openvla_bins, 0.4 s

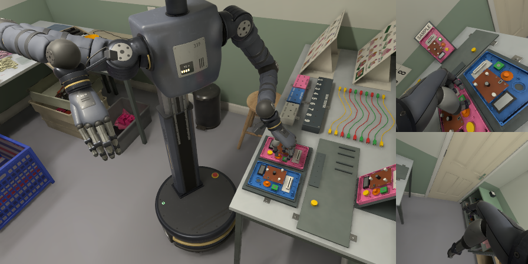R -231 15 705, 7 73 68, 51 56 -65, 96, tips 15 -12 123, 21 106 124, 4 106 125, -13 107 122, -28 104 102. L 348 100 1133, 7 72 69, -80 -38 47, 15, tips 15 -25 124, 15 -68 125, 6 -43 74, -10 -40 65, -21 -40 58. Base. Camera 1740, -7 -73 -68

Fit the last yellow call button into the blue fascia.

128 128 128 128 128 128 255 128 128 128 128 128 128 128 128 128 128 128 128 128 128 128 160 175 74 126 115 115 41 128 128 128 128 128 128 128 128 128 128 128 128 128 129 129 128 128 128
